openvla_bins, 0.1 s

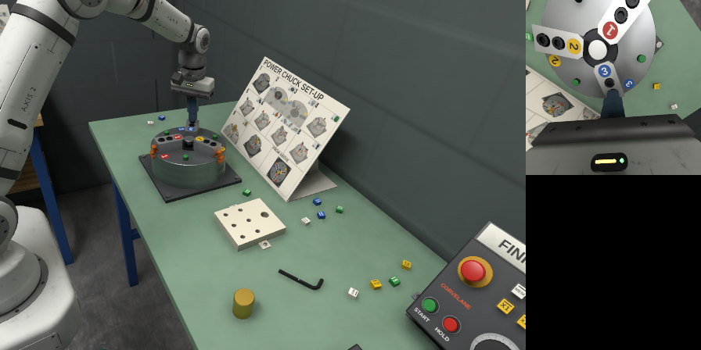R -206 -171 1024, -12 81 58, -97 -21 10, 0. Base. Camera 1474, 12 -81 -58

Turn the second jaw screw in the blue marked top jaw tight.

128 126 126 131 112 116 1 128 128 128
